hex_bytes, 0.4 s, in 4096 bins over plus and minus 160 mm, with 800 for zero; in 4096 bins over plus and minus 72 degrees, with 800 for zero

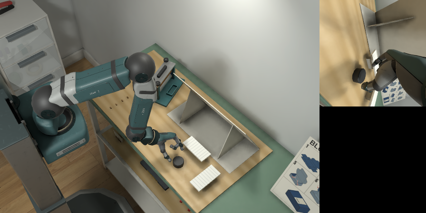R 35 1399 848, 44 80 -42, 70 -1 71, 40, tips 15 8 124, 16 84 125, 6 43 74. Base. Camera 1467, -2 78 62, 100 2 0

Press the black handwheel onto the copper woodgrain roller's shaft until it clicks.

7F98008107FC7F07F594A800800800800800800800800800800800800
